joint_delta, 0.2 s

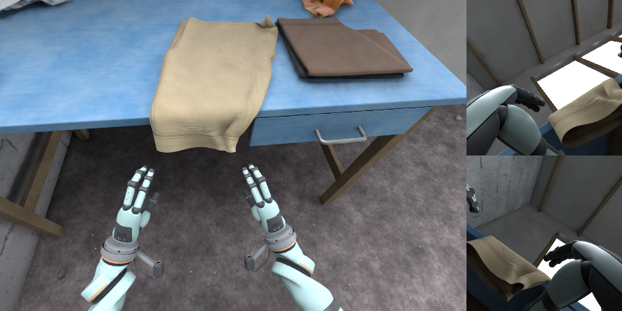R joints 3 11 -21 110 -3 39 -16, 481 -97 710, 93 34 -9, 8 5 100, 81, tips 12 -9 104, 18 87 105, 3 88 105. L joints 3 4 -11 110 -30 39 11, 492 101 720, 91 -41 -8, -6 5 -100, 81, tips 12 8 104, 18 -87 105, 3 -87 105. Torso joints 75. Base. Head -9 34. Camera 273 -13 1145, 54 -12 -83, -14 -99 6

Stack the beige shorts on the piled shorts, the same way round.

R564501497404459629475499t500501501i500498501m500499500 L555497507415511616423500t500499501i500501500m500501500
